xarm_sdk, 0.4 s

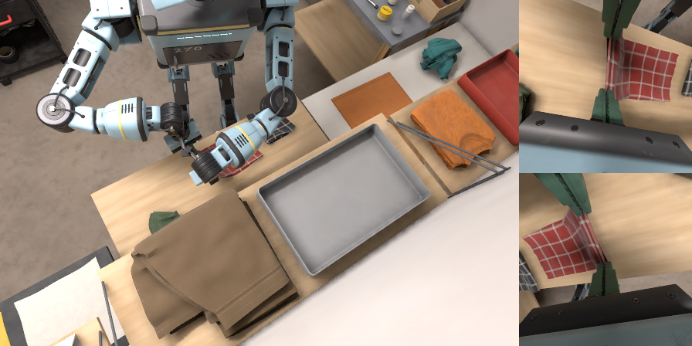R 403 -95 859, 13 19 -97, 34 -93 -14, 2. L 496 -48 860, -27 3 -96, -34 93 13, 2. Base. Camera 917 -76 1988, -33 17 -93, 21 97 10
right.set_servo_cartesian([402.5, -95.1, 859.5, -172.0, -10.8, 18.5])
right.set_gripper_position(17)
left.set_servo_cartesian([495.5, -48.0, 860.3, 172.3, -13.9, -157.8])
left.set_gripper_position(19)
base.move(0.0, 0.0, 0.0)

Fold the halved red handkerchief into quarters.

right.set_servo_cartesian([396.0, -86.3, 859.5, -174.6, -10.4, 19.0])
right.set_gripper_position(22)
left.set_servo_cartesian([492.1, -33.9, 860.3, 174.4, -13.4, -158.3])
left.set_gripper_position(18)
base.move(0.0, 0.1, 0.0)
